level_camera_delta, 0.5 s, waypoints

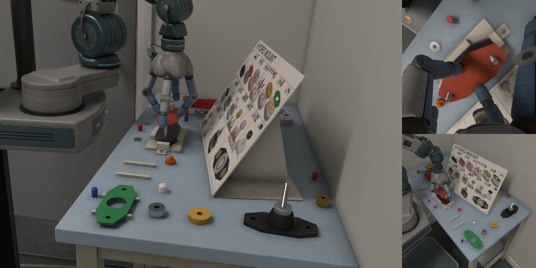R -57 346 1024, 0 100 0, 100 0 -10, 38, tips 0 -28 156, 109 0 150, 0 28 156, -98 0 156. Base. Camera 430, 3 37 93, 100 -7 0

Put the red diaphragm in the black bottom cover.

R500526500500500500485t500512495i500500499m500480491r499500500 B500500500
